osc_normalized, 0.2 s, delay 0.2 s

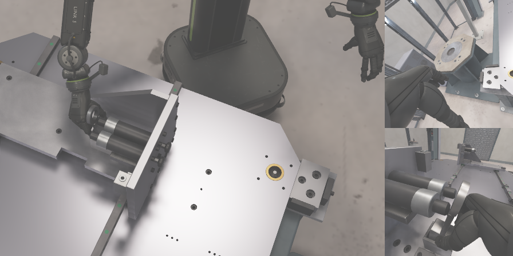R 415 -644 152, 40 40 -82, 70 -71 0, 26, tips 13 13 104, 13 66 105, 5 37 62, -8 34 55, -18 33 50. L 568 -1 329, 0 0 -100, -100 0 0, 81, tips 13 10 103, 18 -89 104, 3 -90 105, -11 -90 102, -24 -88 86. Camera 1143 -798 1564, -40 24 -89, 40 91 7

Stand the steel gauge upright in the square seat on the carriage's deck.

[0.000, 0.000, 0.000, 0.000, 0.000, 0.000, 0.44, -0.011, 0.023, -0.001, 0.000, -0.018, 0.000, 0.000, 0.000, 0.000, 0.000, 0.000, 0.000, 0.000, 0.000, 0.000, 0.000, 0.000, 0.000, 0.000, 0.000, 0.000, -1.00, 0.000, 0.000, 0.000, 0.000, 0.000, 0.000, 0.000, 0.000, 0.000, 0.000, 0.000, 0.000, 0.000, 0.000, 0.000]
